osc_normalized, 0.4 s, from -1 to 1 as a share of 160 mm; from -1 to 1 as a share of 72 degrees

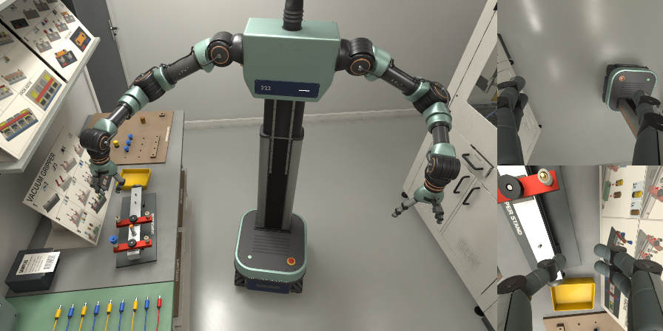R 408 -624 153, 0 -6 -100, 19 -98 6, 34, tips 0 -26 145, 12 25 147, -12 25 147. L 378 502 138, 0 0 -100, 0 -100 0, 126, tips 0 75 145, 12 -74 147, -12 -74 147. Base. Camera 1201 -13 1046, -74 -8 -66, -12 99 1

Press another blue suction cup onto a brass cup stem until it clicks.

[-0.001, -0.002, -0.001, 0.000, 0.000, 0.000, 0.47, 0.000, 0.000, 0.000, 0.000, 0.000, 0.000, 0.000, 0.000, 0.000, -0.001, -0.002, 0.002, 0.000, 0.000, 0.000, -1.00, 0.000, 0.000, 0.000, 0.000, 0.000, 0.000, 0.000, 0.000, 0.000, -0.313, -0.074, -0.180]
